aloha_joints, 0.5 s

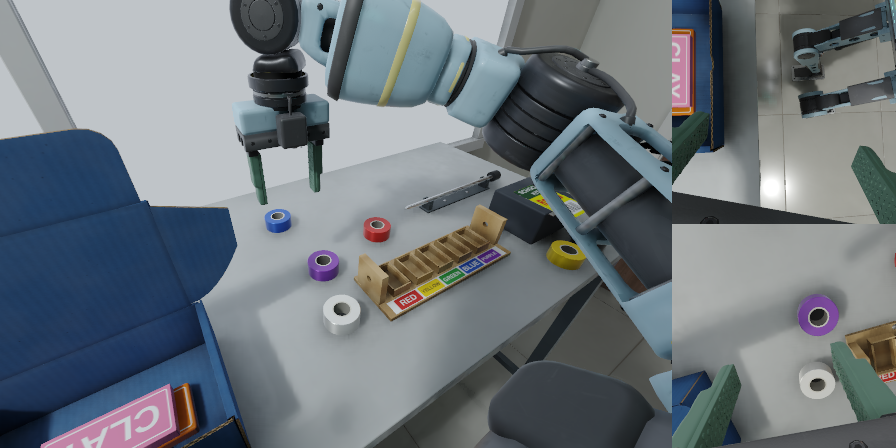R joints 142 36 -87 82 103 -105 57, 577 -224 974, 0 1 -100, -16 -99 -1, 70. L joints 125 56 -44 129 134 -101 -20, 311 189 1032, -14 -40 -90, -95 32 0, 110. Torso joints 276. Base. Head -36 36. Camera 224 -51 1192, 65 -48 -59, -59 -81 0
[2.189, 0.969, -0.766, 2.254, 2.341, -1.755, -0.356, 1.00, 2.480, 0.634, -1.513, 1.434, 1.791, -1.828, 1.001, 0.64, 0.276, 0.000, 0.000, 0.000, -0.629, 0.629]

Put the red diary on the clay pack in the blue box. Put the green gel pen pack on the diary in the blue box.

[2.190, 0.971, -0.764, 2.256, 2.343, -1.754, -0.355, 1.00, 2.481, 0.637, -1.512, 1.440, 1.791, -1.827, 1.003, 0.64, 0.276, 0.072, 0.010, 0.074, -0.629, 0.629]
